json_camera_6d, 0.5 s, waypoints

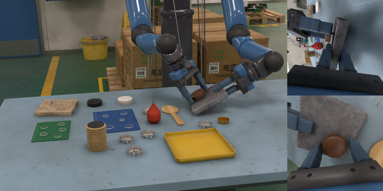R 201 -8 1563, 53 80 27, -72 60 -35, 69. L 278 -13 1539, -85 49 18, 53 80 28, 23. Base. Camera 1372, -3 -94 -33
{"right": {"position": [0.201, -0.008, 1.563], "rotation": [0.441, 0.014, -0.898, -0.725, 0.595, -0.347], "gripper": 0.069}, "left": {"position": [0.278, -0.013, 1.539], "rotation": [0.004, -0.334, 0.943, 0.526, 0.803, 0.282], "gripper": 0.023}, "base": [0.000, 0.000, 0.000]}

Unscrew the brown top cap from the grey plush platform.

{"right": {"position": [0.200, -0.008, 1.564], "rotation": [0.441, 0.014, -0.897, -0.725, 0.595, -0.346], "gripper": 0.049}, "left": {"position": [0.278, -0.013, 1.539], "rotation": [0.005, -0.332, 0.943, 0.526, 0.803, 0.280], "gripper": 0.000}, "base": [0.000, 0.000, 0.000]}
